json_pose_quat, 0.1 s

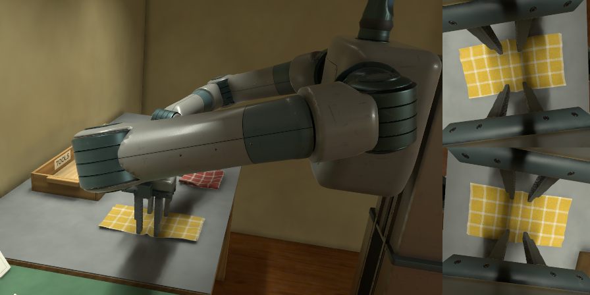R 513 -140 15, 0 11 -99, 100 0 0, 37. L 511 -33 14, 0 -8 -100, -100 0 0, 36. Base. Camera 253 895 604, 9 -94 -34, -99 -13 10
{"right": {"position": [0.513, -0.140, 0.015], "rotation": [0.037, -0.705, -0.707, -0.039], "gripper": 0.037}, "left": {"position": [0.511, -0.033, 0.014], "rotation": [0.030, 0.708, -0.705, 0.030], "gripper": 0.036}, "base": [0.000, 0.000, 0.000]}

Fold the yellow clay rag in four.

{"right": {"position": [0.515, -0.140, 0.010], "rotation": [0.038, -0.705, -0.707, -0.039], "gripper": 0.034}, "left": {"position": [0.513, -0.033, 0.011], "rotation": [0.030, 0.707, -0.706, 0.029], "gripper": 0.032}, "base": [0.000, 0.000, 0.001]}
